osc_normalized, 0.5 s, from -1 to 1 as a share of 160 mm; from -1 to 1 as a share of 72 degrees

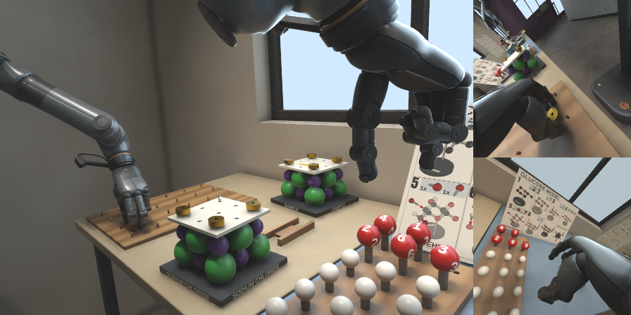R 502 -399 244, 0 0 -100, 92 -40 0, 40, tips 17 8 124, 27 84 125, 6 44 75, -13 40 67. L 413 223 26, 0 0 -100, -3 100 0, 38, tips 17 -20 124, 26 -74 125, 6 -74 125, -13 -40 67. Base. Camera 174 -570 329, 57 80 -20, 80 -59 -8

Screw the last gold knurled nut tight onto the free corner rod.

[0.000, 0.000, 0.000, 0.000, 0.000, 0.000, 0.18, 0.000, 0.000, 0.000, 0.000, 0.000, 0.000, 0.000, 0.000, 0.000, 0.000, 0.000, 0.000, 0.000, 0.000, 0.000, 0.000, 0.000, 0.000, 0.44, 0.001, -0.032, 0.000, -0.009, 0.036, 0.000, 0.000, 0.043, 0.000, 0.000, 0.000, 0.000, 0.000, 0.000, 0.000]
